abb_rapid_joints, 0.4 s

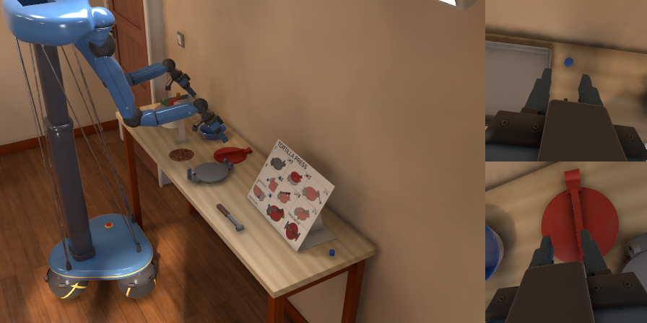R joints 17 9 91 4 -70 -7, 589 -355 98, 50 -9 -86, -17 -99 0, 42. L joints -7 18 85 -1 -69 3, 664 147 136, 56 -5 -83, -8 -100 1, 42. Torso joints 816. Base. Camera -562 -2433 1375, 45 73 -51, 86 -52 1
T_ROB_R: MoveAbsJ [16.7,9.4,91.2,3.6,-70.5,-7.2], vmax, fine, tool0;
T_ROB_R: g_MoveTo 42.3;
T_ROB_L: MoveAbsJ [-6.9,17.6,85.4,-0.9,-68.7,2.8], vmax, fine, tool0;
T_ROB_L: g_MoveTo 42.0;
Set_torso [816.3];
Set_base [0.0,0.0,0.0];

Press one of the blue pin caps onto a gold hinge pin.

T_ROB_R: MoveAbsJ [19.4,12.0,86.1,4.6,-69.1,-9.1], vmax, fine, tool0;
T_ROB_L: MoveAbsJ [-9.7,21.2,69.3,-6.3,-56.0,11.3], vmax, fine, tool0;
Set_base [0.0,0.2,0.0];
